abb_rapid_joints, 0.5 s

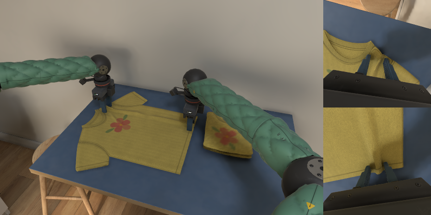R joints 94 22 -99 70 -85 84 -47, 959 -75 14, 0 0 -100, 100 8 0, 38. L joints 99 41 -106 79 98 -81 -49, 929 309 14, 0 1 -100, 100 8 0, 37. Torso joints 476. Camera 239 -243 669, 73 30 -61, 38 -92 0
T_ROB_R: MoveAbsJ [94.0,22.4,-98.7,70.1,-84.6,84.1,-47.5], vmax, fine, tool0;
T_ROB_R: g_MoveTo 37.9;
T_ROB_L: MoveAbsJ [98.6,40.9,-105.6,78.7,97.7,-81.4,-49.2], vmax, fine, tool0;
T_ROB_L: g_MoveTo 37.4;
Set_torso [476.0];

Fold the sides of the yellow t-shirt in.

T_ROB_R: MoveAbsJ [93.8,22.4,-98.7,70.0,-84.7,84.0,-47.5], vmax, fine, tool0;
T_ROB_R: g_MoveTo 24.4;
T_ROB_L: MoveAbsJ [98.3,41.2,-105.5,78.8,97.8,-80.9,-49.4], vmax, fine, tool0;
T_ROB_L: g_MoveTo 23.9;
